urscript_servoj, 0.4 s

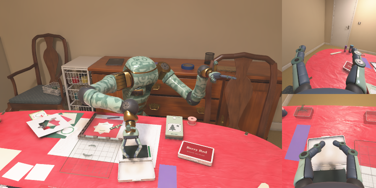R joints 119 62 -101 86 -125 67 -24, 583 -386 75, 64 -39 -67, -55 -83 -4, 14, tips 0 -12 96, 0 12 96. L joints 68 16 -13 111 -153 60 -80, 574 104 240, 92 -37 11, -37 -93 0, 83, tips 0 50 96, 0 -49 97. Torso joints 137. Camera 1035 -657 547, -75 52 -42, 57 82 -1
servoj([2.0851, 1.0747, -1.7549, 1.4932, -2.1764, 1.1680, -0.4263]) # right
rq_move(213) # right
set_thumb([0.000, -0.012, 0.096]) # right
set_index([0.000, 0.012, 0.096]) # right
servoj([1.1845, 0.2809, -0.2182, 1.9364, -2.6699, 1.0556, -1.3911]) # left
rq_move(0) # left
set_thumb([0.000, 0.050, 0.096]) # left
set_index([0.000, -0.049, 0.097]) # left
set_torso([0.137])

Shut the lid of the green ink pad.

servoj([2.0496, 1.1636, -1.6610, 1.3023, -1.7481, 1.0911, -0.7636]) # right
rq_move(215) # right
set_index([0.000, 0.013, 0.096]) # right
